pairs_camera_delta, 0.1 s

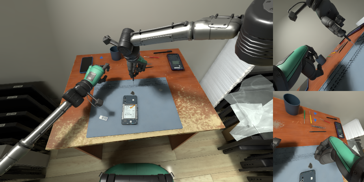R -18 -84 581, -12 73 67, 49 -55 68, 0, tips 16 37 124, 21 49 122, 4 49 119, -9 33 67, -19 34 62. L -157 -97 616, 24 -20 95, -37 89 29, 10, tips 17 -29 107, 18 -65 108, 7 -44 74, -10 -41 65, -21 -40 59. Base. Head 0 44. Camera 1258, 0 -60 -80

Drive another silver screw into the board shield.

R: position x=+0 y=+1 z=+1 rotation rx=+0.0 ry=-0.1 rz=-0.1 thumb thumb_x=+1 thumb_y=+8 thumb_z=-2 index index_x=+0 index_y=-3 index_z=-1 middle middle_x=+1 middle_y=-3 middle_z=-1 ring ring_x=+0 ring_y=-1 ring_z=+1 little little_x=+0 little_y=+0 little_z=+0 | L: position x=+0 y=+0 z=+0 rotation rx=-0.1 ry=+0.0 rz=+0.0 grip=-1 index index_x=+0 index_y=+0 index_z=+0 middle middle_x=+0 middle_y=+0 middle_z=+0 ring ring_x=+0 ring_y=+0 ring_z=+0 little little_x=+0 little_y=+0 little_z=+0 | base forward=+0 left=+0 turn_left=+0.0 | head pan=+0.1 tilt=+0.0
